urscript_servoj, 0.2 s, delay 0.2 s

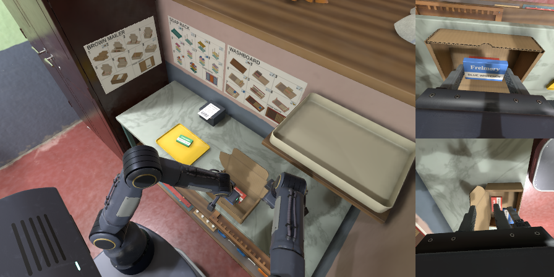R joints -1 28 16 84 -22 59 -68, 547 -134 1026, 22 19 -96, -97 3 -22, 34. L joints -45 43 -20 102 -25 32 47, 489 12 895, 32 0 -95, 1 100 1, 79. Torso joints 484. Base. Camera 125 -199 1845, 44 41 -80, 69 -73 0
servoj([-0.0215, 0.4898, 0.2760, 1.4743, -0.3844, 1.0381, -1.1807]) # right
rq_move(176) # right
servoj([-0.7786, 0.7528, -0.3509, 1.7832, -0.4371, 0.5560, 0.8253]) # left
rq_move(72) # left
set_torso([0.484])
set_base([0.000, 0.000, 0.0000])

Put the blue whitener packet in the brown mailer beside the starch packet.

servoj([-0.7701, 0.8340, -0.3685, 1.7982, -0.4459, 0.4599, 0.8547]) # left
rq_move(95) # left
set_base([0.000, 0.000, 0.0001])
